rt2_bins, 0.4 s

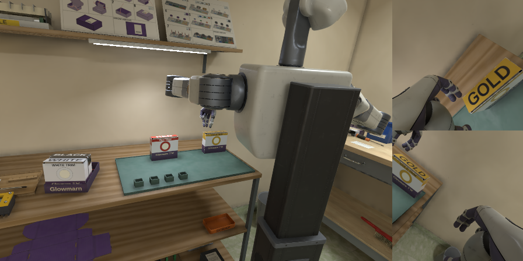R 517 -259 226, 9 2 -100, 96 26 9, 55, tips 15 11 124, 23 82 125, 6 82 126, -10 40 66, -21 39 60. L 640 87 189, -25 16 -96, -96 -19 22, 52, tips 15 -13 124, 24 -80 126, 6 -80 126, -10 -40 66, -22 -39 59. Camera -603 414 564, 93 -19 -31, -18 -98 7

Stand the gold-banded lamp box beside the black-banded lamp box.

0 128 128 128 128 128 128 109 128 128 128 128 128 128 128 128 128 128 128 128 128 128 128 143 91 118 129 127 130 116 128 128 128 128 128 128 128 128 128 128 128 128 128 128 128
